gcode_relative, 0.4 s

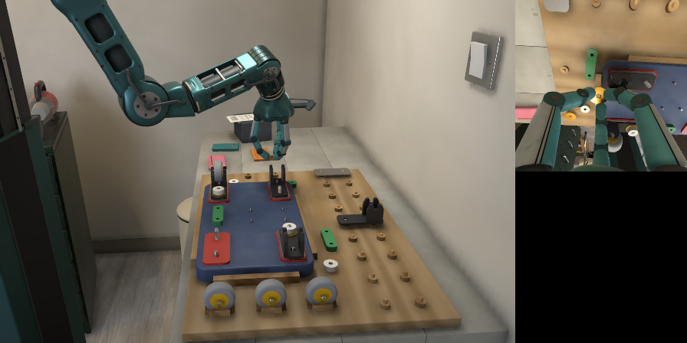R 446 253 924, 0 1 -100, -32 -95 -1, 17, tips 0 -18 152, 11 7 152, -16 9 152. Base. Camera 497 -789 1323, -8 91 -40, 100 8 -1

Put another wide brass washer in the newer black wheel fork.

G91 G1 X-3.1 Y-67.0 Z-3.2 A-0.2 B0.0 C-17.6 S2.2
